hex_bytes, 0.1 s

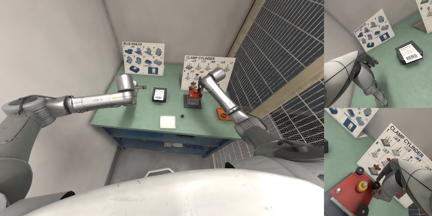R 305 618 635, 2 100 0, -6 1 100, 17, tips 15 28 134, 16 74 135, 7 47 79, -11 43 71. L -173 547 494, 0 100 0, 16 0 -99, 104, tips 9 10 133, 25 -112 135, 6 -113 135, -11 -113 131. Base. Camera 755, 0 82 58, 100 0 0

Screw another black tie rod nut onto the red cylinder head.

7FE7F88028067FF60CE6380080D8008007EF800800800800800800800800800800800800800000800800800800800800800800800800800800800800800
